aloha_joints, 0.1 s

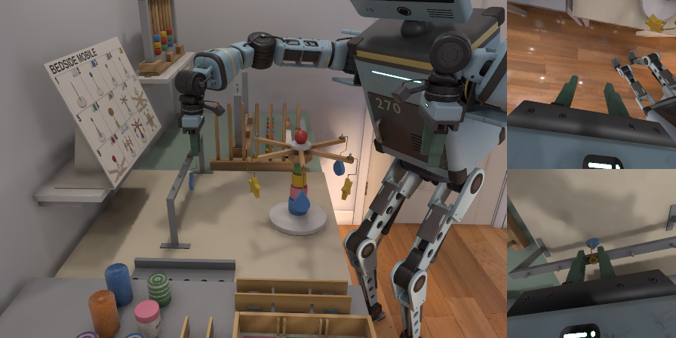R joints 126 30 -115 54 -71 78 56, 659 -317 171, 0 1 -100, 59 81 1, 23. L joints 124 63 -74 119 -76 107 -162, 413 301 316, 0 0 -100, -65 -76 1, 50. Torso joints 405. Base. Camera 1137 737 653, -49 -75 -43, -83 55 -1
[2.156, 1.099, -1.291, 2.080, -1.323, 1.875, -2.827, 0.46, 2.198, 0.526, -2.013, 0.937, -1.232, 1.360, 0.980, 0.21, 0.405, 0.000, 0.000, 0.000]

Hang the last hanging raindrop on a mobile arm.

[2.156, 1.099, -1.291, 2.080, -1.323, 1.875, -2.827, 0.46, 2.180, 0.522, -2.019, 0.934, -1.242, 1.343, 0.990, 0.21, 0.404, 0.000, 0.000, 0.000]
